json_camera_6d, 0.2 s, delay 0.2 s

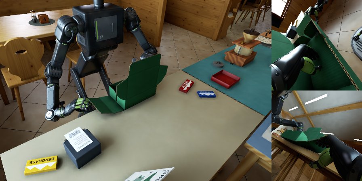R -276 98 1056, 94 20 26, 32 -77 -55, 70, tips 15 4 124, 21 89 126, 4 89 125, -12 90 121, -27 92 108. L 1 9 1153, 12 83 54, 75 -44 49, 28, tips 15 -25 124, 21 -68 126, 4 -68 125, -13 -69 122, -28 -71 109. Base. Camera 1517, 6 -79 -62
{"right": {"position": [-0.276, 0.098, 1.056], "rotation": [-0.088, -0.601, 0.794, 0.317, -0.773, -0.550], "gripper": 0.070, "thumb": [0.015, 0.004, 0.124], "index": [0.021, 0.089, 0.126], "middle": [0.004, 0.089, 0.125], "ring": [-0.012, 0.090, 0.121], "little": [-0.027, 0.092, 0.108]}, "left": {"position": [0.001, 0.009, 1.153], "rotation": [-0.648, -0.347, 0.678, 0.752, -0.436, 0.495], "gripper": 0.028, "thumb": [0.015, -0.025, 0.124], "index": [0.021, -0.068, 0.126], "middle": [0.004, -0.068, 0.125], "ring": [-0.013, -0.069, 0.122], "little": [-0.028, -0.071, 0.109]}, "base": [0.000, 0.000, 0.000]}

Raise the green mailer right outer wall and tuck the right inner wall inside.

{"right": {"position": [-0.268, 0.083, 1.033], "rotation": [-0.345, -0.574, 0.743, 0.404, -0.805, -0.434], "gripper": 0.071, "thumb": [0.015, 0.004, 0.124], "index": [0.021, 0.090, 0.126], "middle": [0.004, 0.090, 0.125], "ring": [-0.013, 0.090, 0.121], "little": [-0.027, 0.092, 0.108]}, "left": {"position": [0.001, 0.015, 1.160], "rotation": [-0.647, -0.352, 0.677, 0.751, -0.449, 0.484], "gripper": 0.035, "thumb": [0.014, -0.025, 0.124], "index": [0.023, -0.084, 0.128], "middle": [0.004, -0.068, 0.124], "ring": [-0.013, -0.069, 0.122], "little": [-0.028, -0.070, 0.109]}, "base": [0.000, 0.000, 0.000]}
